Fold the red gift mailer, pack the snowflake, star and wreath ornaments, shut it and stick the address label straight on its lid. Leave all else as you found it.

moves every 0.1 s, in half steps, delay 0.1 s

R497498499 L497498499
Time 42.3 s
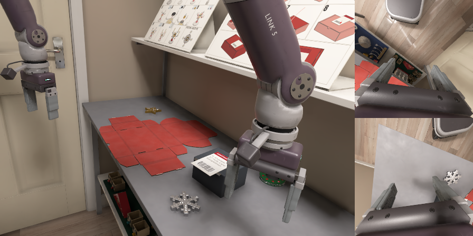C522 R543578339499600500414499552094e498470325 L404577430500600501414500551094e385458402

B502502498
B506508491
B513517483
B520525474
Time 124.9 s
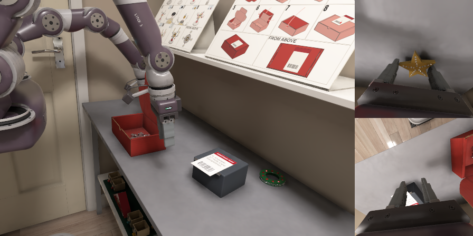C522 R500582404513599504468500595039e453469388 L473603541524597511459500591076e418498501

L406444430496496507500
L406448430496496507500
L407448428496496507500
L414448425496496507500
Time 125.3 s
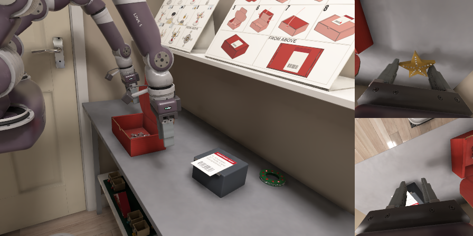C522 R500582404513599504468500595039e453469388 L454592527521597510456500590076e407479492

L449462407496496507500
L492480395496496507500
L532496392496498507500
R500500500 L557506392497498505500
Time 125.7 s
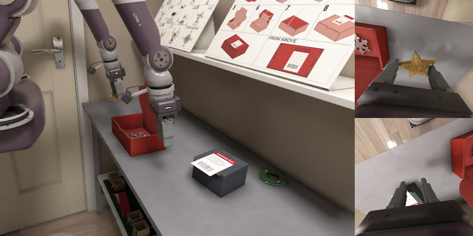C522 R499582404513599504468500595039e453469388 L446585510517598509454499589076e404472482

L568512394496498503500
L568512394496498503500
L568510394496496503500
L566510397
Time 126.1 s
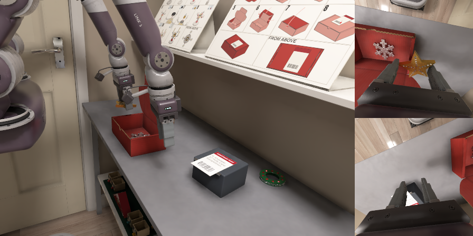C522 R500582404513599504468500595039e453469388 L459588487512599508452498588076e413474471

L561510406497498501500
L550508423
L528504454
hold
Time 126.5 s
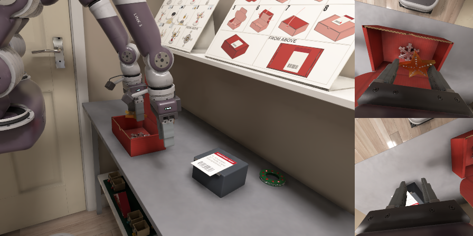C522 R500582404513599504468500595039e453469388 L473590467510599508450498587076e422481459

L501498498
L499498502498500499500
hold
hold
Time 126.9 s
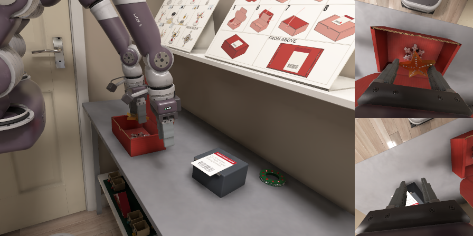C522 R500582404513599504468500595039e453469388 L473590466511599506451500587076e422481459

L498534499
L497570501
L499578502
L499564502
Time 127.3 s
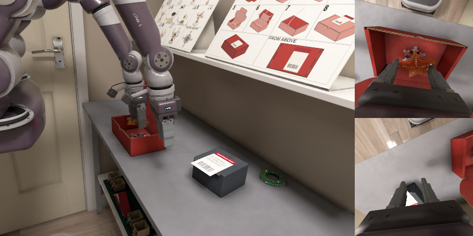C522 R500582404513599504468500595039e453469388 L473600466510599506450499587076e427488460

L496548500
L496532500500500500513
L497516501
hold
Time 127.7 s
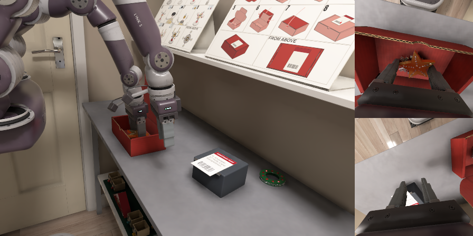C522 R500582404513599504468500595039e453469388 L473609466510599506450499587089e430494460

L498498499
hold
hold
hold
L499462502
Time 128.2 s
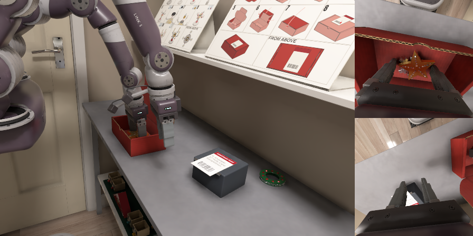C522 R500582404513599504468500595039e453469388 L473610466510599506450499587089e430494460

L499426502
L498410499
L493416505500498500496
L471442539
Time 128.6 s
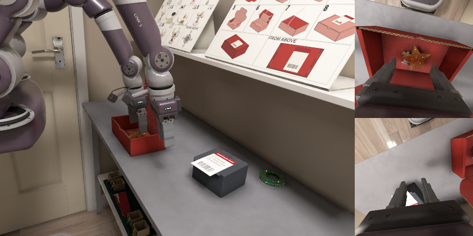C522 R500582404513599504468500595039e453469388 L473597466511599506450500587089e425485459

L448472577500496500496
L437486593500494500500
L434488598500494500496
L432488597502494501500
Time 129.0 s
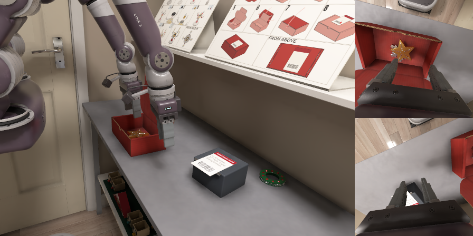C522 R500582404513599504468500595039e453469388 L465589479511599507448500585081e417477467

L433488596502494501496
L433488596502494501500
L435488597502494501496
L435488597502494501500
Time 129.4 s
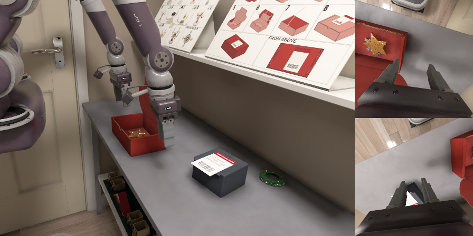C522 R500582404513599504468500595039e453469388 L449587502511599507444501583069e406473480

L435488597502494501496
L435488597
L435488597502494501496
L433488596502494501500
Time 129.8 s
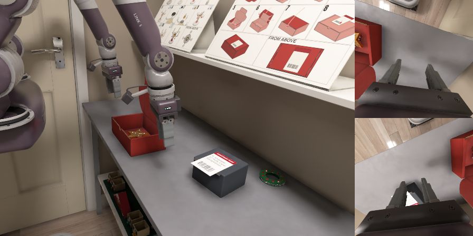C522 R500582404513599504468500595039e453469388 L436584523511599507442501581061e398472491

L433488596502494501496
L435488597502494501500
L441488591503494499496
L460492556
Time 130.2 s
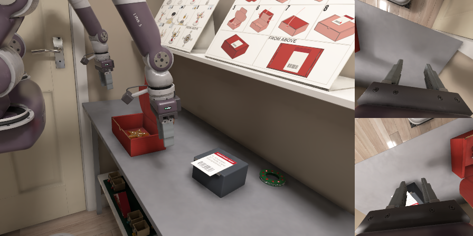C522 R500582404513599504468500595039e453469388 L424582541511599508439501579057e392473498

L482496520502498501496
L496498503
L501498498502500501496
hold
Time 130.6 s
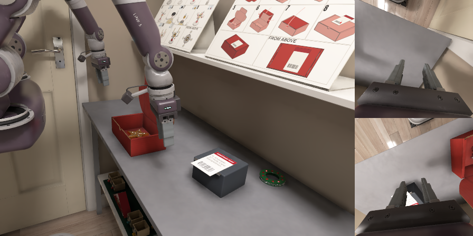C522 R500582404513599504468500595039e453469388 L419582548511599509437500578045e389474501

L498498499502500501495 B501497500
B502487501
B504474502
B507460502
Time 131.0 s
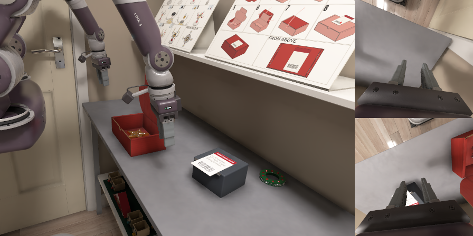C522 R501581403514599504468501595039e457469384 L420582546511599509437500578040e392474497

B509450502
B510442503
B511440504
B511441504
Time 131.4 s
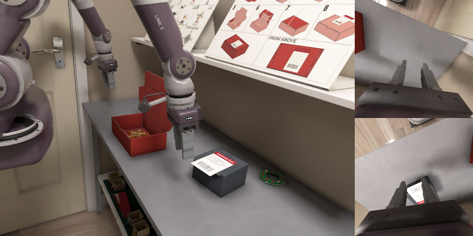C522 R516582385513599504467500594039e472469366 L434582528510599510437499577040e407474478

B510444503
B508452502
B506463502
B504476501
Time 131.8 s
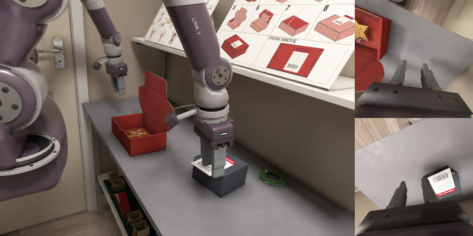C522 R531582369513599505466500594039e485469351 L448581511510599510436499577040e419474462

B502490501
L494502506498500499500
hold
L498498499
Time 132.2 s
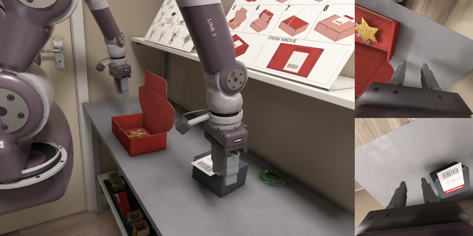C522 R533582366513599504466500594039e487469349 L450582508511599509436500577040e421474461

hold
R500500496
hold
hold
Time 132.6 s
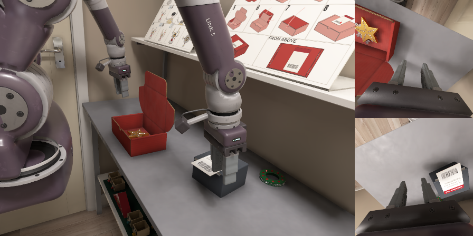C522 R533582366513599504466500594039e487469349 L450582508511599509436500577040e421474461

R536498518506486490540
R575498534511470481540
R590496541513464478540
R589496543516464477540
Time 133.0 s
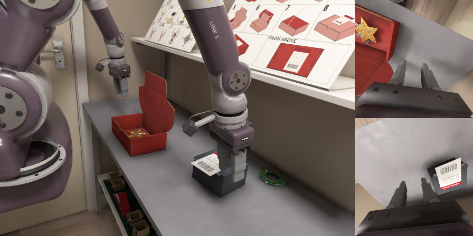C522 R541582370519598510456499590039e490471350 L449582508511599509436500577040e421474461

R588498544517466475540
R586502543517468475537
R582514546517476475500
R577526547518488478500
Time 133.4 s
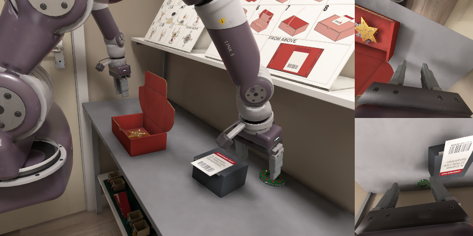C522 R559582380530592527435499576088e497479350 L450582508511599509436500577040e421474461

R574534548517494480500
R571540549516498481500
R559544553514498485500
R546546559512494488500
